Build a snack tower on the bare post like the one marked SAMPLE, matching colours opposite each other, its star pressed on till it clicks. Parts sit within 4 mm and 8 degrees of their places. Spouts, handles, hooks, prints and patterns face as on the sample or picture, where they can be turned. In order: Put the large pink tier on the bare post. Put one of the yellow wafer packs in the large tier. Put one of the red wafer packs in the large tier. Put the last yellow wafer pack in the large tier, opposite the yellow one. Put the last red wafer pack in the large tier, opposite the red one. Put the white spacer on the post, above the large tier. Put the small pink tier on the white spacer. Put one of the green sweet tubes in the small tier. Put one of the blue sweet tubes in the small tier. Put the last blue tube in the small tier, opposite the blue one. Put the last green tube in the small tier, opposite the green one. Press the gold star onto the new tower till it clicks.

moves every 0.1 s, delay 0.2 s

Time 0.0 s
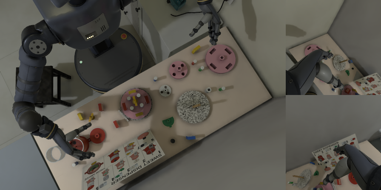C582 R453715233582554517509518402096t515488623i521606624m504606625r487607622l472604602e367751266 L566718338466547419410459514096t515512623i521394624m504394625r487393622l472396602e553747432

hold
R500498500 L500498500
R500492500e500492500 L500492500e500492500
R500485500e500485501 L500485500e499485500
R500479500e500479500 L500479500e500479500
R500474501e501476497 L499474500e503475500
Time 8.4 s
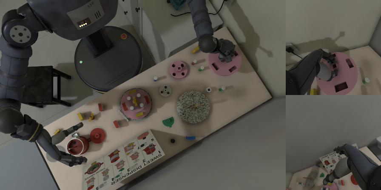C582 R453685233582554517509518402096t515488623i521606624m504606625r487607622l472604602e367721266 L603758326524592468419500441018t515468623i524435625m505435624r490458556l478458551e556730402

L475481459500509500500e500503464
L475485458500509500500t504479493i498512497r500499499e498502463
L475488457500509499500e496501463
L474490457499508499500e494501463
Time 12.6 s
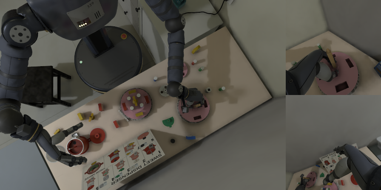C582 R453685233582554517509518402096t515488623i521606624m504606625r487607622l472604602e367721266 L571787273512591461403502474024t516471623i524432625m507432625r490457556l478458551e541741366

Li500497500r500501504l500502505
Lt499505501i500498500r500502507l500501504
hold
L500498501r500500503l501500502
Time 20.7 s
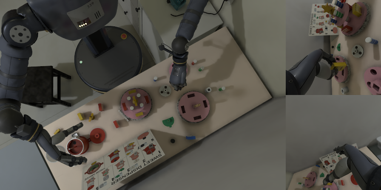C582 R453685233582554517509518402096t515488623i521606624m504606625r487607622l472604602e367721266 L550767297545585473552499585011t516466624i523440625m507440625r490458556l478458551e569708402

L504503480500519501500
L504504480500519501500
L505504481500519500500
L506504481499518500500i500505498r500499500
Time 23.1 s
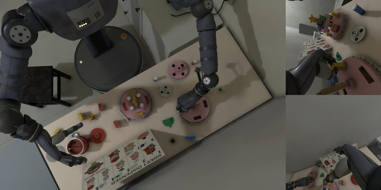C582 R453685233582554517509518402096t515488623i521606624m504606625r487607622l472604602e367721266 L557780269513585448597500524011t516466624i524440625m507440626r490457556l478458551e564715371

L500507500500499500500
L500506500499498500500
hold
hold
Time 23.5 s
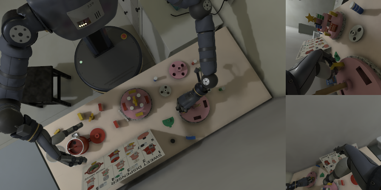C582 R453685233582554517509518402096t515488623i521606624m504606625r487607622l472604602e367721266 L557783269513585448597500525011t516466624i524440625m507440626r490457556l478458551e563716371

hold
Lt501492497i499503499m499505498
Lt500497499i500501500m500502499
Lt500501500i500499500m500499500
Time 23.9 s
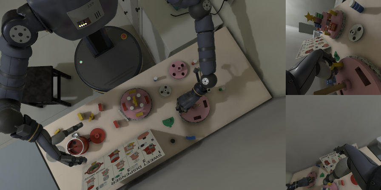C582 R453685233582554517509518402096t515488623i521606624m504606625r487607622l472604602e367721266 L557783269514584448597500526011t516466624i524440625m506440626r490457556l478458551e563717371

Lt500502500i500498500m500498500
Lt500503500i500497500m500497500
Lt500504500i500496500m500496500
Lt500506500i500495500m500494500r500502503l500501504
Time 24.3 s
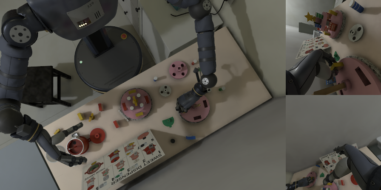C582 R453685233582554517509518402096t515488623i521606624m504606625r487607622l472604602e367721266 L558783269514584448597500526016t515468624i524437625m506438626r490457556l478458551e563717371

L500500500r500503504l500501503
Lr500502506l501502505
Ll500500503
L499498500r500500502l500500503
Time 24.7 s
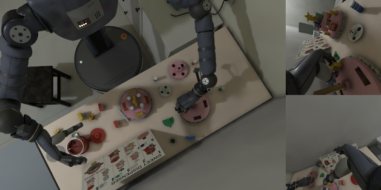C582 R453685233582554517509518402096t515488623i521606624m504606625r487607622l472604602e367721266 L558783269514584448597500526027t515474624i524432625m506432626r490460560l478460554e563717371

L498490504r500500502l500500502e506491505
L496480508r500500502
L489469510r500500502l501500501
L480464510r500500502l501500501
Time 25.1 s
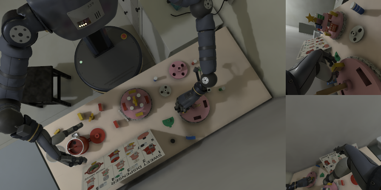C582 R453685233582554517509518402096t515488623i521606624m504606625r487607622l472604602e367721266 L557780270514584448597500526027t515474624i524432625m506432626r490460563l478460557e564715372

L473460508r500500502
L467460507500501500500t500502500i500498500m500498500l500501501
L463461506e508478505
L461463506
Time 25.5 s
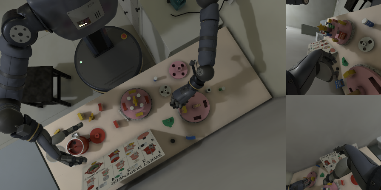C582 R453685233582554517509518402096t515488623i521606624m504606625r487607622l472604602e367721266 L546762274514584448597500525028t515475624i524432625m506431626r490460566l479460559e570705380

L459465505500501500500
L456469504
L453473503
L451477503499501501500
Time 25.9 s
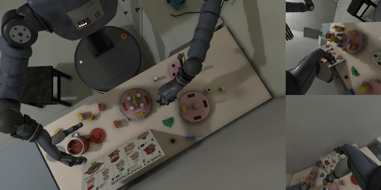C582 R453685233582554517509518402096t515488623i521606624m504606625r487607622l472604602e367721266 L530748276514584447597499524031t515476624i524430625m506430626r490460566l478461559e572699380

L449483503
L447488502
L446494501e491501469
L446500501500501500500
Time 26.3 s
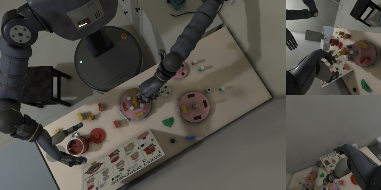C582 R453685233582554517509518402096t515488623i521606624m504606625r487607622l472604602e367721266 L505739277513583446597500523031t515476624i524430625m506430626r490460566l478461559e570696370

L447507500499501500500
L448514500
L450519500
L452523500499501500500
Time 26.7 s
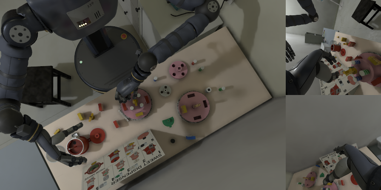C582 R453685233582554517509518402096t515488623i521606624m504606625r487607622l472604602e367721266 L482742277513583446597500522031t515476624i524430625m506430626r490460566l478461559e563702355

L455529499
L457533498
L461537498499501500500
L465539498
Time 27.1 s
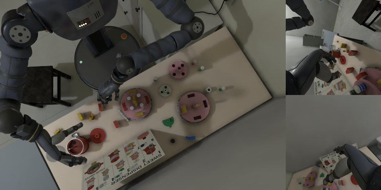C582 R453685233582554517509518402096t515488623i521606624m504606625r487607622l472604602e367721266 L462754277513583445598500522031t515476624i524430625m506430626r490460566l478461559e550715344

L471538497
L477535497
L485530497
L492523498
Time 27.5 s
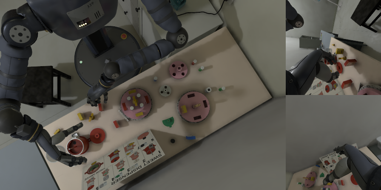C582 R453685233582554517509518402096t515488623i521606624m504606625r487607622l472604602e367721266 L450768275512582444598500521031t515476624i524430625m506430626r490460566l478461559e540725342

L497513499
hold
hold
hold
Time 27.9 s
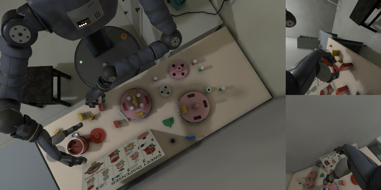C582 R453685233582554517509518402096t515488623i521606624m504606625r487607622l472604602e367721266 L447777275512582444598500521031t515476624i524430625m506430626r490460566l478461559e534731342

L501508497500501500500t500497500i499501500m500502499
L502517495t500493499i499503500m500504499r500500498l500500499
L502521495t500498500i500501500m500502500r500500499l501500500
L501520496t500495499i500503499m500503499r500500498l501500499
L500516496t500495500i500507500m500506500r500500501l500500501
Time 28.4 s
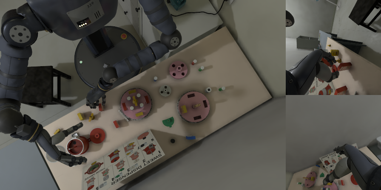C582 R453685233582554517509518402096t515488623i521606624m504606625r487607622l472604602e367721266 L447781273512582444598500520025t515472624i523432625m506432625r490460565l478461559e533732343

L500512497t500497500i500505500m500503500l500500501
L500506499t500498500i500501500r500500501l500499500
Lt500500501i500502500m500502500l500500501
Lt500498500i500504500m500504500
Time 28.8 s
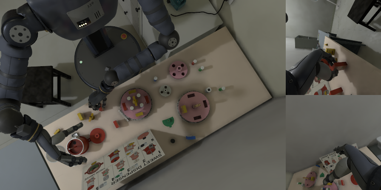C582 R453685233582554517509518402096t515488623i521606624m504606625r487607622l472604602e367721266 L447788272512582444598500520016t515468624i524438625m506437625r490460566l479461559e532734343

Lt500497500m500504500
Lt499500500i500505500m500504500
Lt500498500i500501500m500501500l500500499
Lt500493498i499502499m500502499r500500499
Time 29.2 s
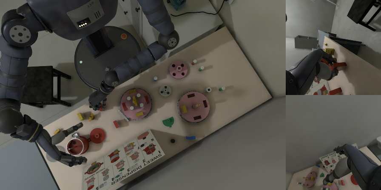C582 R453685233582554517509518402096t515488623i521606624m504606625r487607622l472604602e367721266 L447788272512582444598500520014t515468624i524440625m506439625r490460566l478461560e532734343

Lt501488496i499503498m500503498r500500497l501500497
Lt501488496i499504498
L500494500i499506498m499505498r500500497l501499497
L500483500m499506498r500500497l501499497
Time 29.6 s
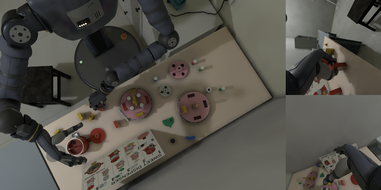C582 R453685233582554517509518402096t515488623i521606624m504606625r487607622l472604602e367721266 L447788272512582444598500520011t515466624i523440625m507440625r490460564l479461558e532734343

L500477500r500500497
L500478500r500500497l500500498
L500484500e505491494
Lm500505498r500499497l500500498
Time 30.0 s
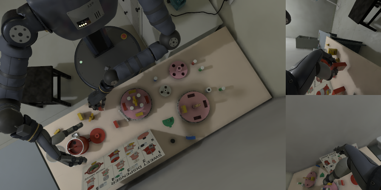C582 R453685233582554517509518402096t515488623i521606624m504606625r487607622l472604602e367721266 L447782272511582444598500520011t515466624i523440625m506440625r490460561l479460555e533732342

L500498500
hold
Lr499499499l500499499
L502492499
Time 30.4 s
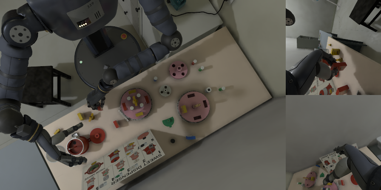C582 R453685233582554517509518402096t515488623i521606624m504606625r487607622l472604602e367721266 L447778272512582444598500520011t515466624i523440625m506440625r491459557l479460553e534729341

L506479496500498500500
L514468490499493500500r500499499l500499499
L524463484499487500500
L533465480500483501500
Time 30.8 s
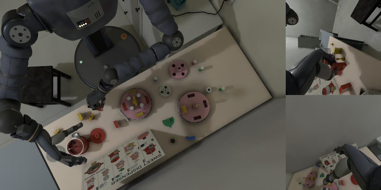C582 R453685233582554517509518402096t515488623i521606624m504606625r487607622l472604602e367721266 L449772270513582444597500522011t515466624i523440625m506440625r490459557l478459552e536727340

L538470479500482501500
L542475479500481500500
L546479479500481499500
L548484481499482500500
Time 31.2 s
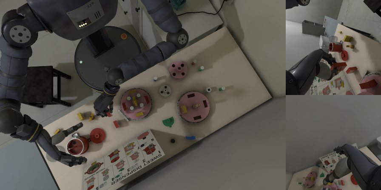C582 R453685233582554517509518402096t515488623i521606624m504606625r487607622l472604602e367721266 L467756261527582450587501549011t515466624i523440625m506440625r490458556l478458551e541722340

L550487482499482500500
L551491484500481500500e512492506
L552494486500481500500
L552497488499482499500
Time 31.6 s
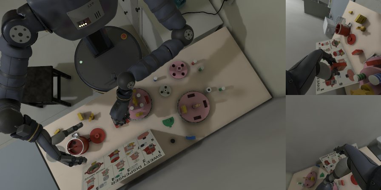C582 R453685233582554517509518402096t515488623i521606624m504606625r487607622l472604602e367721266 L489751253540582459570501571011t515466624i523440625m506440625r490458556l478458551e546719343

L553500490499482499500
L553503492499482500500
L553505494500482500500
L554508497500482499500
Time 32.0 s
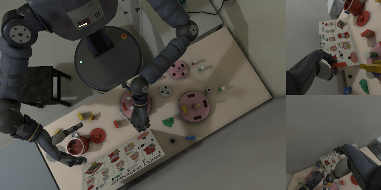C582 R453685233582554517509518402096t515488623i521606624m504606625r487607622l472604602e367721266 L513750249550582471548502588011t515466624i523440625m506440625r490458556l478458551e550718347

L553510499499482499500e506500508
L552513500499482500500e505500508
L552514502499482500500
L551517504500482499500
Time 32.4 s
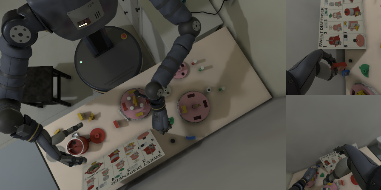C582 R453685233582554517509518402096t515488623i521606624m504606625r487607622l472604602e367721266 L536755249556582485522502597011t515466624i523440625m506440625r490458556l478458551e553718350

L550520506500481499500
L548523508500481500500
L547525510499482500500
L541526510499485499500
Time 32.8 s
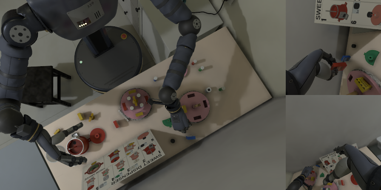C582 R453685233582554517509518402096t515488623i521606624m504606625r487607622l472604602e367721266 L558763252558582502494502600011t515466624i523440625m506440625r490458556l478458551e552721352

L532524509500490499500e499504502
L522521507500494499500e500502502
L514518505
L507514504
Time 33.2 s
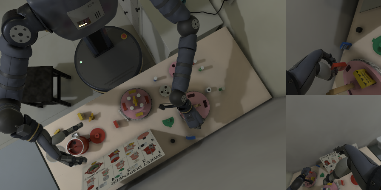C582 R453685233582554517509518402096t515488623i521606624m504606625r487607622l472604602e367721266 L573774256558581511477503597011t515466624i523440625m506440625r490458556l478458551e552723353

hold
hold
hold
L500500500
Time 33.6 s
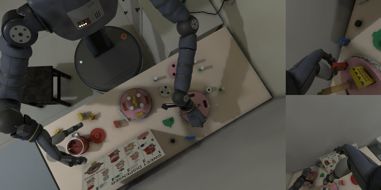C582 R453685233582554517509518402096t515488623i521606624m504606625r487607622l472604602e367721266 L575778257558581511477503597011t515466624i523440625m506440625r490458556l478458551e551724354

hold
L500502500500499500500
L499503500500498500500
L499505500500498500500
L499505500
L499506500
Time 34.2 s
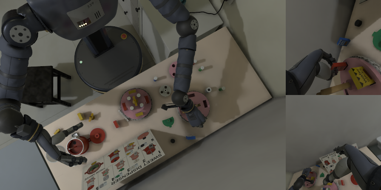C582 R453685233582554517509518402096t515488623i521606624m504606625r487607622l472604602e367721266 L575779257558581512475503597011t515466624i523440625m506440625r490458556l478458551e550725354

L500507500
L501507500500499500500t500491498m500506497r500499500
L501506500
L501503501500499500500
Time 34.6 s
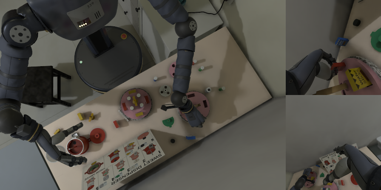C582 R453685233582554517509518402096t515488623i521606624m504606625r487607622l472604602e367721266 L575782257557581513475503597011t515466624i523440625m506440625r490458556l478458551e549726353

L500501501
hold
L500500500
Lt501492497i500503499m499504498
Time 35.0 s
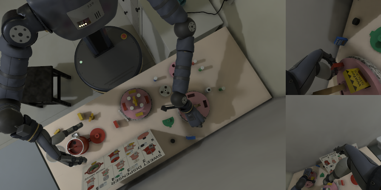C582 R453685233582554517509518402096t515488623i521606624m504606625r487607622l472604602e367721266 L575783257557581513473503596011t515467624i523441625m507441625r490457556l478458551e549726353

Lt500497500i500501500m500501500
Lt500501500i500499500m500499500
Lt500502500i500498500m500498500
Lt500503500i500497500m500497500
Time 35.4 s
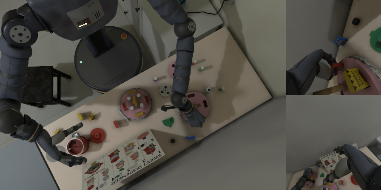C582 R453685233582554517509518402096t515488623i521606624m504606625r487607622l472604602e367721266 L575783257557581513474503596013t515468625i523440625m507440625r490457556l478458551e549726353

Lt500504500i500496500m500496500
Lt500505500i500494500m500494500r500502503l501502502
Lr500502506l501503503
Lr500500505l500502505
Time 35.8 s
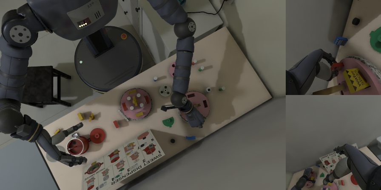C582 R453685233582554517509518402096t515488623i521606624m504606625r487607622l472604602e367721266 L575783257557581513474503596022t515472625i523435625m507435625r490458557l478459551e549726353

Lr500500503
L499498500i500499500r500500502l500500502
L495490499r500500502l501500502
L490480497r500500502
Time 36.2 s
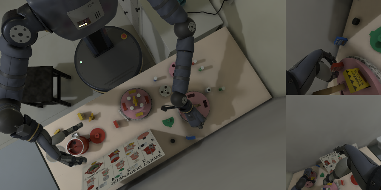C582 R453685233582554517509518402096t515488623i521606624m504606625r487607622l472604602e367721266 L575783257557581513474503596027t515474624i524433625m506432625r490459562l478461556e549726353

L481472495500501500500r500500502l500500502
L472468494500503500500l500500502
L463466496500508500500r500501501
L457467498500512500500t500502500i500498500m500498500r500501501e506492500
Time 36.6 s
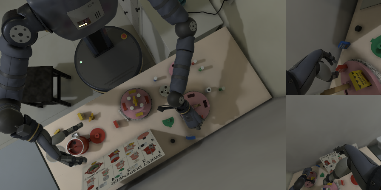C582 R453685233582554517509518402096t515488623i521606624m504606625r487607622l472604602e367721266 L567772255558581512476503597027t515474624i524432625m506432625r490459565l479461559e550724352

L454470501501513499500r500501501e505492499
L452473502501513500500e502494496
L450476501501513500500
L449479502501514500500
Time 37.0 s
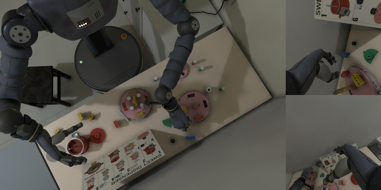C582 R453685233582554517509518402096t515488623i521606624m504606625r487607622l472604602e367721266 L547758255559580501494503600031t514476624i524430625m507430625r490460566l479461559e552721351

L448482503500514500500
L448484504500513500500
L446487504501513500500
L446489503501514500500e489498485
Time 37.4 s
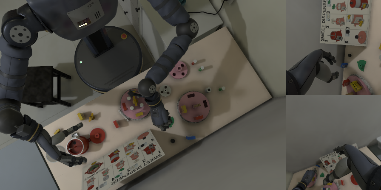C582 R453685233582554517509518402096t515488623i521606624m504606625r487607622l472604602e367721266 L525750255559580489515503599031t514476624i524430625m507430625r490460566l479461559e549721348

L446493503500514500500e487499485
L446495504500513500500e484502485
L445499506501514500500e482504485
L445501505501514500500e480504485
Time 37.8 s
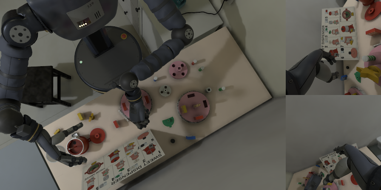C582 R453685233582554517509518402096t515488623i521606624m504606625r487607622l472604602e367721266 L504747256556580479533502594031t514476624i524430625m507430625r490460566l479461559e545721343

L446504505500513500500e478505485
L446506505500513500500e477505486
L446509505500514500500e476506487
L447511505500514500500e476506489
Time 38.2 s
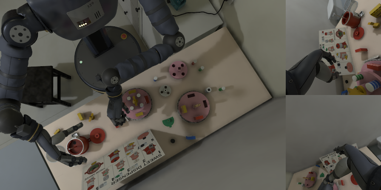C582 R453685233582554517509518402096t515488623i521606624m504606625r487607622l472604602e367721266 L480748258551580468551501586031t514476624i524430625m507430625r490460566l479461559e536723336

L448515505500514500500e475507490
L449517505500514500500e474507491
L450520505500514500500e474507493
L451522504500514500500
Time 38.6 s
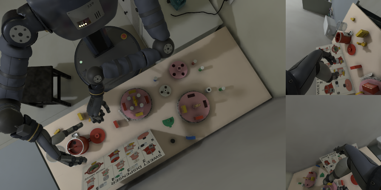C582 R453685233582554517509518402096t515488623i521606624m504606625r487607622l472604602e367721266 L456753260544580458568501573031t514476624i524430625m507430625r490460566l479461559e525725331

L453525504500514500500
L455528504500513500500e472514502
L459528504500511501500e471519507
L465527503500509501500e476511503
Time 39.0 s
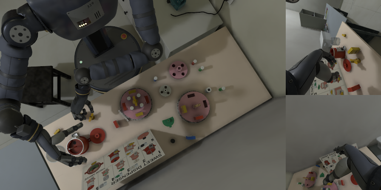C582 R453685233582554517509518402096t515488623i521606624m504606625r487607622l472604602e367721266 L432765261534579450583500556031t514476624i524430625m507430625r490460566l479461559e510730328

L475524502500506500500e483502499
L485519500500503500500e489497496
L493511500e495498497
L498503500e499499499
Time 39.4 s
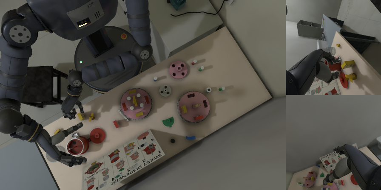C582 R452685233582554517509518402096t515488623i521606624m504606625r487607622l472604602e367721266 L420776262529580447588499548031t514476624i524430625m507430625r490460566l479461559e501732329

hold
L501500500
hold
hold
L501509498t501497500
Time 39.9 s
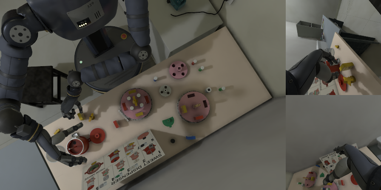C582 R453685233582554517509518402096t515488623i521606624m504606625r487607622l472604602e367721266 L419777262529580447588500548031t514476624i524430625m507430625r490460566l479461559e501732328

L502518496t501493499i500502500m500502500r500500499l500500499e500499499
L502520496t501498500i500500501m499500500r499500500l501500500e501495496
L502512497t500495499i500502500m500503500r500500499l500500499e501495496
Lt500503500i500501500m500501500r500500501l500500501
